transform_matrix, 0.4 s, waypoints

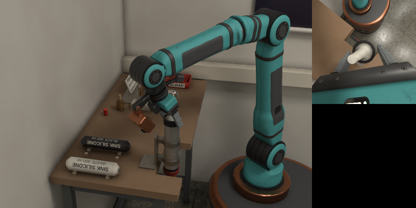R 292 495 195, -18 -41 -89, -92 40 0, 72. Camera -218 1541 891, 42 -77 -48, -88 -48 0
matrix: -0.354 -0.918 -0.176 0.292 -0.820 0.395 -0.413 0.495 0.449 -0.002 -0.893 0.195; gripper: 0.072

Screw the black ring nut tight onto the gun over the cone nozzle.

matrix: 0.615 -0.723 0.315 0.288 -0.643 -0.691 -0.329 0.494 0.456 0.000 -0.890 0.196
